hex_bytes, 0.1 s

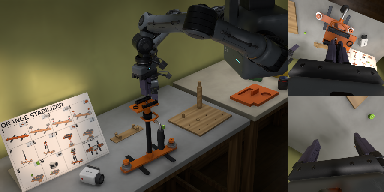R -9 945 1797, 0 100 0, 16 0 -99, 94. L -35 704 1412, 0 100 0, -68 0 -74, 8. Base. Camera 1049, -3 46 89, 100 6 0

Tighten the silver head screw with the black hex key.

8008008008008008000007FF800818800800800FFF800800800
